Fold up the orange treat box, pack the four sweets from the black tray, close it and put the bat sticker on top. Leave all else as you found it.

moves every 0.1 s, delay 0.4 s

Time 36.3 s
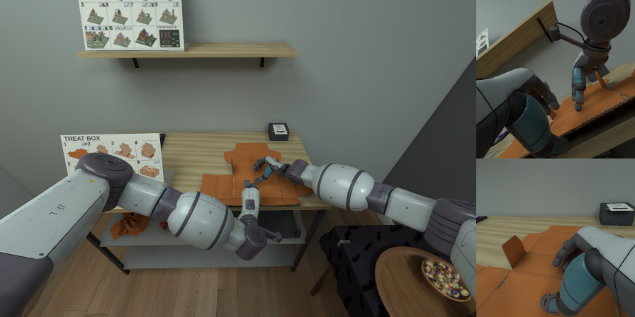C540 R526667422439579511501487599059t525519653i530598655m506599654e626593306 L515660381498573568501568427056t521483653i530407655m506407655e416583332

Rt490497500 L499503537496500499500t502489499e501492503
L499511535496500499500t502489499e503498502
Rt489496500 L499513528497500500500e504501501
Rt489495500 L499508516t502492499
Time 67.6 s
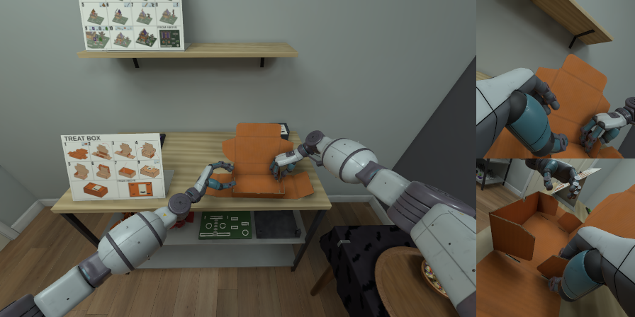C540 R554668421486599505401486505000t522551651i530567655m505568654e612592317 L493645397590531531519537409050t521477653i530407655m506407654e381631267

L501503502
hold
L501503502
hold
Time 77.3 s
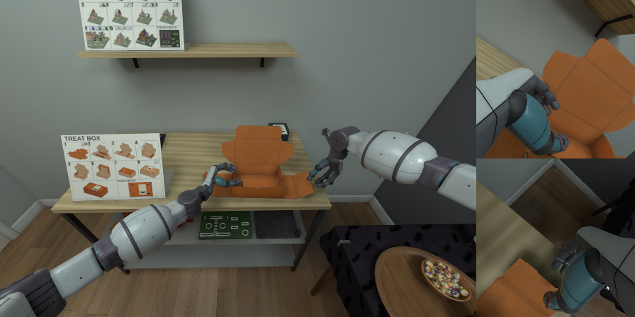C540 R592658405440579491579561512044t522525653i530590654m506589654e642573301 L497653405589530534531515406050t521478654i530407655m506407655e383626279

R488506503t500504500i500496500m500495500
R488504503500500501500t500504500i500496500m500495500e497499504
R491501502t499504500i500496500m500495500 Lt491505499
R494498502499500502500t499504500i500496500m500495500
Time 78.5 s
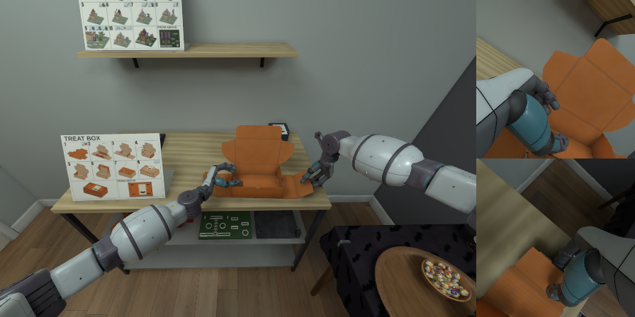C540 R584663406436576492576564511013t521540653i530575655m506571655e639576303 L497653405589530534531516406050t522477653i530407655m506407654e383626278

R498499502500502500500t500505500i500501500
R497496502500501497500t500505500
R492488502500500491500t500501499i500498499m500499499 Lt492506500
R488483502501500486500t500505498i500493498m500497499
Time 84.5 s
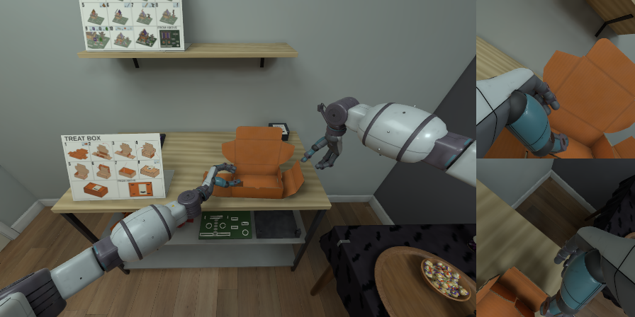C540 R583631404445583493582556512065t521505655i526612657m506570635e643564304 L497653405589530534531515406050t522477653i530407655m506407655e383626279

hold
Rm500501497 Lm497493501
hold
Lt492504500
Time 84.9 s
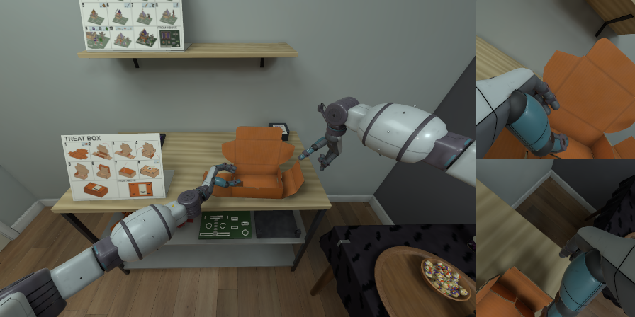C540 R582631404445583493582556512084t521487652i521629653m508553597e643564304 L497653405589530534531515406050t522477653i530407655m506407655e383626279

hold
hold
hold
hold
hold
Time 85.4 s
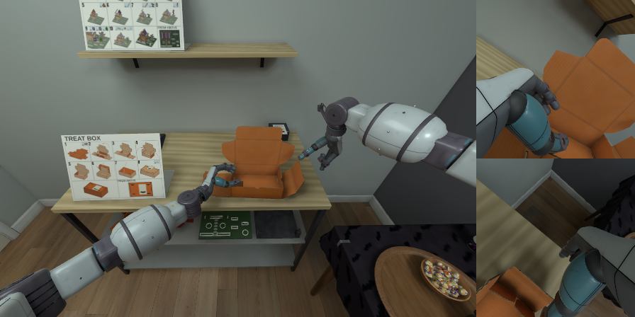C540 R583631404445583493582556512085t521486652i521629653m509554593e643564304 L497653405589530534531515406050t522477653i530407655m506407654e383626279

hold
hold
Lt492504499
hold
hold
Lt493504499m498494502
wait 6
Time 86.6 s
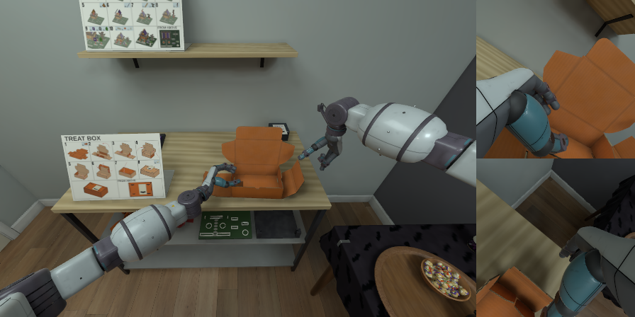C540 R582631404445583493582556512085t521486652i521629653m509554593e643564304 L497653405589530534531515406050t522477653i530407655m506407655e383626279

hold
Lt492504500
hold
hold
Lm497493501
hold
hold
hold
hold
Lt492504500
Lm498493502
hold
hold
hold
hold
hold
hold
Lm497494502
hold
hold
hold
Lt493504500
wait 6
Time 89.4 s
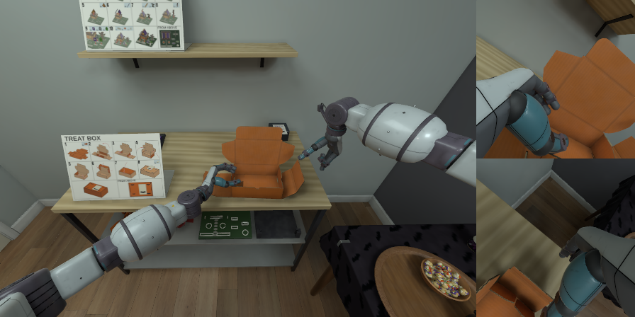C540 R583631404445583493582556512085t521486652i521629653m509554593e643564304 L497653405589530534531515406050t522477654i530407655m506407655e383626279

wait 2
R510511501499501501500t500508502i500498501
R520521499499503502500t500511502i500495502 Lt493504499
R525525497499504502500t500514501i500492501 Lm498494501
R523523498500504502500t500512500i500490501
R517523499500504502500t500510500i500490500
R512522500t500510500i500493499
R505521500500501501500t500510500i500493499
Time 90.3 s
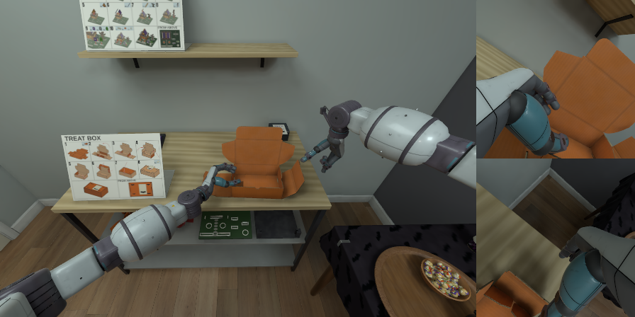C540 R587635404444582493582557510078t521492653i521627653m509554593e644565302 L497653405589530534531515406050t522477654i530407655m506407655e383626279

R500521501t500511500i500492500
R497521502500500501500t500510500i500490500e498505502
R497520502t500503500i500489500 Lm498493502
R496519502499501502500t500502500i500490500
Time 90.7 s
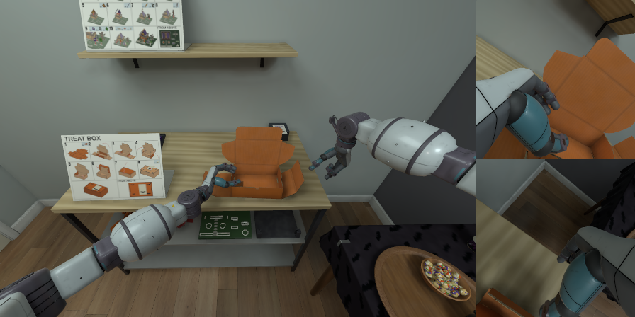C540 R594644403441581496580559506057t521506653i521613655m509554593e646568298 L497653405589530534531515406050t522477653i530407655m506407654e383626279

R494517502t500502500i500496500 Lt492504500
R487513502500500503500t500498500
R480508502500500505500t500503500i500496500m500500499
R475506502500500505500t500500499i500499500
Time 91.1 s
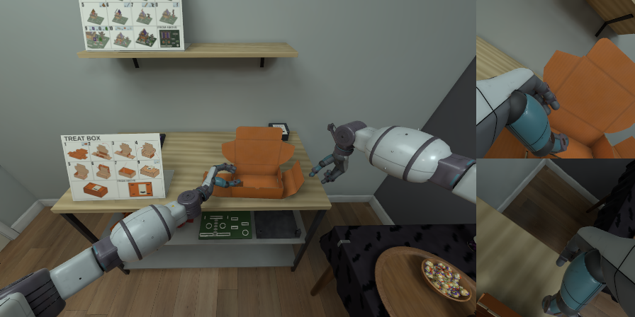C540 R594652402440580496580560506040t521518653i521602655m509554593e646571297 L497653405589530534531515406050t522477653i530407655m506407654e383626279

R475504503500500505500t500502500i500497500 Lm497493501
R476502501499500505500i500501500
R477501500499500505500m500500501e496502503
R478500499499501505500e497501502 Lm497493502
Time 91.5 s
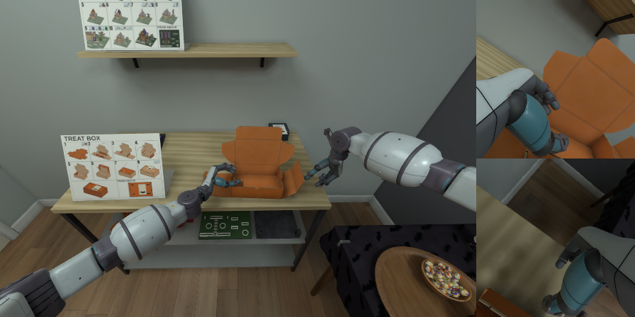C540 R589656402436577496577564505038t521518653i521598655m509554593e644574298 L497653405589530534531515406050t522478653i530407655m506407655e383625279

R480498499499501505500e499502501
R481499498500501505500e499503500
R482499498500501505500
R483498501500500504500
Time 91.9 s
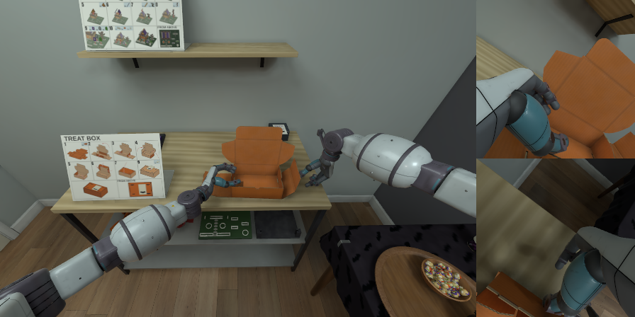C540 R577657402430572496571570505035t521520653i521596655m509554592e642576300 L497653405589530534531515406051t522478653i530407655m506407654e383626279

R485502502499500503500
R485502502499500502500
R485502502
R483501503 Lm498494502
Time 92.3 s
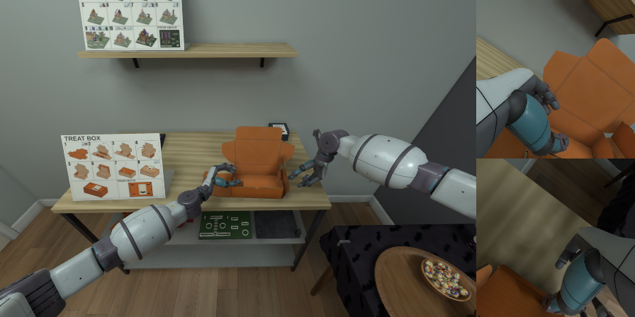C540 R569655401425566497566575503035t521520653i521596655m509554593e641577300 L497653405589530534531515406050t522477653i530407655m506406655e383626279

R482500503 Lt493503500
R482499503500500498500
R482499503500500496500 Lm498494501
R482499503500500495500
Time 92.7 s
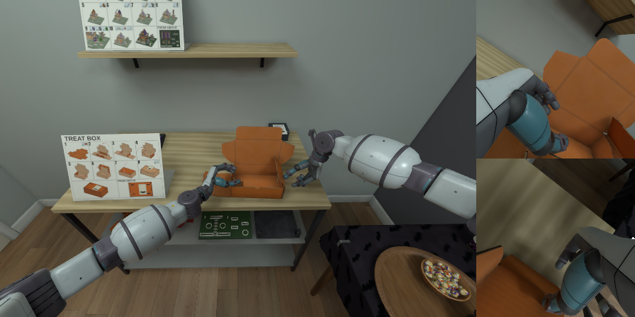C540 R563655401423564497564577503035t521520653i521596655m509554593e639579302 L497653405589530534531515406050t522477653i530407655m506407655e383626279

R484500502500500495500
R490501502500500496500
hold
Lt492504499
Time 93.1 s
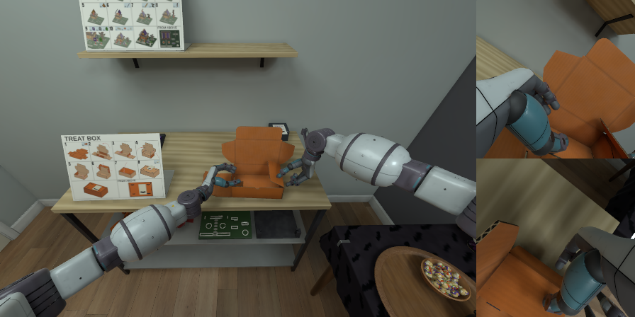C540 R554654401425566497566575503035t521520653i521596655m509554593e636580305 L497653405589530534531515406050t522477653i530407655m506407655e383626279

Ri500499500
R499503502500500499500t501501500i500498500
R498505502500500493500t500505500i500495500e495494508 Lt492505500
R497506501500500487500i500499500
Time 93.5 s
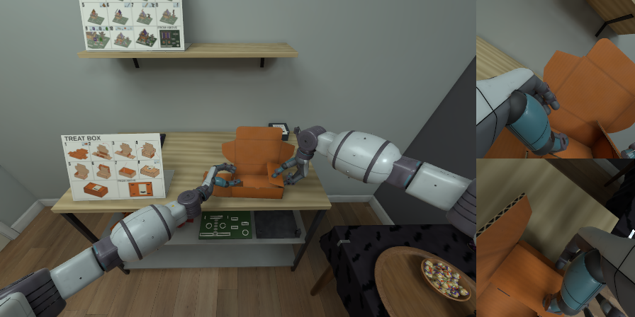C540 R550653401428570497569572503035t521520653i521597655m509554593e633579308 L497653405589530534531515406050t522477654i530407655m506407655e383626279

R496506501500500484500i500495499m500500499
R496507501500500483500t500505499i501495499m500500498
R498507501501500484500t500506499i501494499m500500497
R498507501501500485500t500506499i501495500m500500497
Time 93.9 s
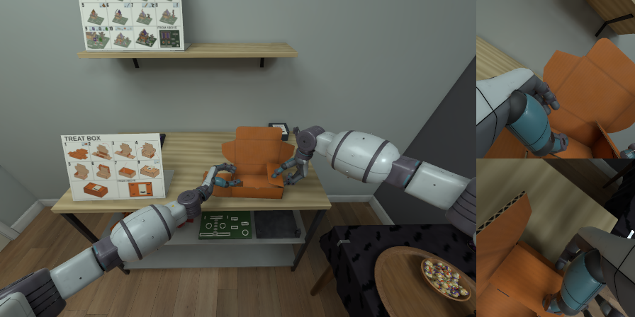C540 R550654401431572497572569503035t521520653i521595655m509554593e632578309 L497653405589530534531515406050t522477653i530407655m506407654e383626279

R499506502500500485500
R498506502500500486500t500505500i500497500m500500498
R498506502500500487500t500505500i500497500 Lm497495501
R499507502500500487500i500497500
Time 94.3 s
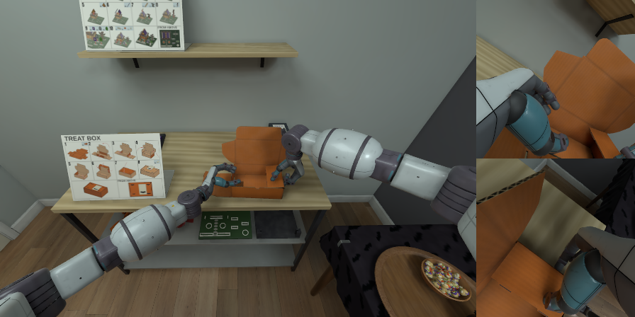C540 R550656401447585498585553504029t522523653i522591654m509554592e626576315 L497653405589530534531515406050t522477653i530407655m506407654e383626279

R500506502500500488500t499504500i500497500e484496512 Lt492504499
R500506502500500489500t500505500i500497500
R500505503500500490500t500505499i501497499
R499505502500500492500t500505499i500496499
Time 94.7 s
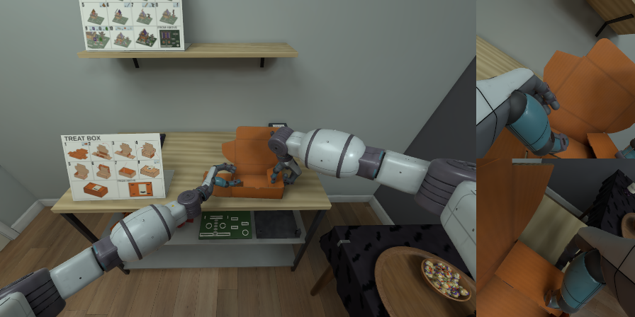C540 R550658400467594499594533504022t522528653i523586654m509554589e619575321 L497653405589530534531515406051t522478653i530407655m506406654e383626279

Ri500497500
Lm498494502
R500502502 L500502502500500500500
R500502502t500504500i500497500 Lt492504500
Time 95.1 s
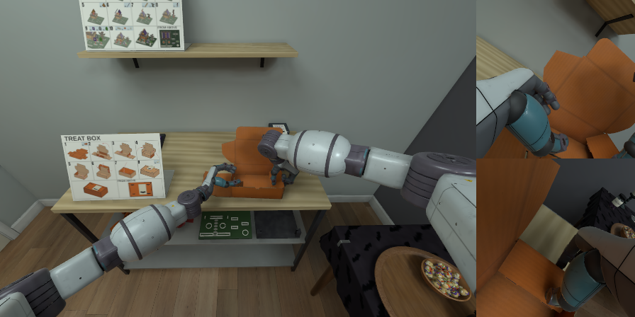C540 R550659401483598499598517504016t522532653i523583654m509554588e613574325 L497653405589530534531515406050t522477653i530407655m505407654e383626279

Lt494503500
Rt501504500i500496499 Lt496502500m499498501
Rt502505499i501495499 Lm499499501
Rt502506499i501494499 Lt497501500m500499500
